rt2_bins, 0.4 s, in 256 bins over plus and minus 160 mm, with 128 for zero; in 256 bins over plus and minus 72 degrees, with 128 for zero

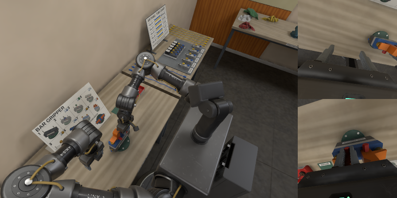R 420 -41 935, 0 0 -100, -4 100 0, 17. L 422 210 1028, 0 0 -100, 3 -100 0, 79. Base. Camera 103 384 1886, 27 -59 -76, -86 -50 9

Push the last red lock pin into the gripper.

0 128 128 129 128 128 128 174 128 128 128 128 128 128 71 128 128 128
